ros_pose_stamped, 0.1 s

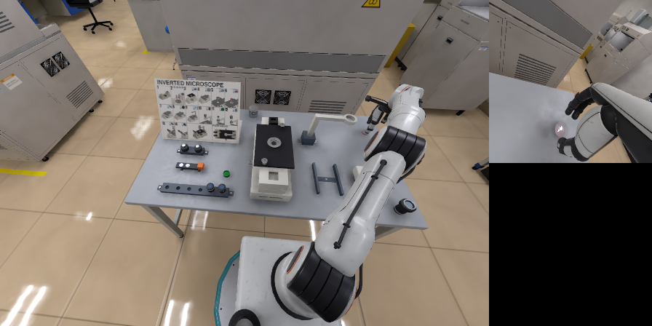R 810 -456 775, 2 -1 -100, 87 -50 2, 56, tips 21 28 177, 34 105 178, 9 105 178, -14 57 94, -30 55 84. Base. Camera 16 160 1435, 59 5 -80, 9 -100 0
pose: {position: {x: 0.8101, y: -0.4559, z: 0.7752}, orientation: {x: 0.865, y: 0.501, z: 0.005, w: 0.008}}
gripper: {position: 0.0560}
thumb: {thumb_x: 0.0214, thumb_y: 0.0280, thumb_z: 0.1770}
index: {index_x: 0.0337, index_y: 0.1050, index_z: 0.1782}
middle: {middle_x: 0.0090, middle_y: 0.1055, middle_z: 0.1779}
ring: {ring_x: -0.0141, ring_y: 0.0573, ring_z: 0.0941}
little: {little_x: -0.0301, little_y: 0.0551, little_z: 0.0844}
base: {forward: 0.0000, left: 0.0000, turn_left: 0.000}

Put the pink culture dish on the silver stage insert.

pose: {position: {x: 0.8123, y: -0.4567, z: 0.7687}, orientation: {x: 0.866, y: 0.499, z: 0.010, w: 0.013}}
gripper: {position: 0.0558}
thumb: {thumb_x: 0.0214, thumb_y: 0.0277, thumb_z: 0.1772}
index: {index_x: 0.0340, index_y: 0.1048, index_z: 0.1784}
middle: {middle_x: 0.0090, middle_y: 0.1054, middle_z: 0.1779}
ring: {ring_x: -0.0142, ring_y: 0.0576, ring_z: 0.0940}
little: {little_x: -0.0296, little_y: 0.0554, little_z: 0.0840}
